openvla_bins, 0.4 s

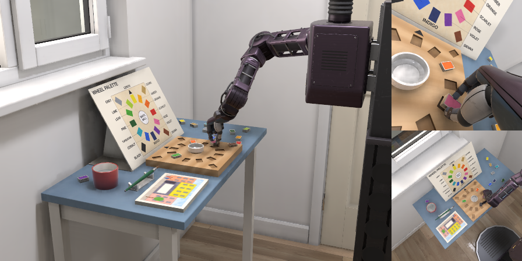R 68 37 1719, 1 95 31, -61 -24 76, 8, tips 13 25 104, 13 53 105, 6 37 53, -8 35 47, -18 35 43. Base. Camera 623, -1 -95 -31

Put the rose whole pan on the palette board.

128 129 127 128 128 128 0 128 128 128 128 128 128 128 128 128 128 128 128 128 128 128 128 128 128
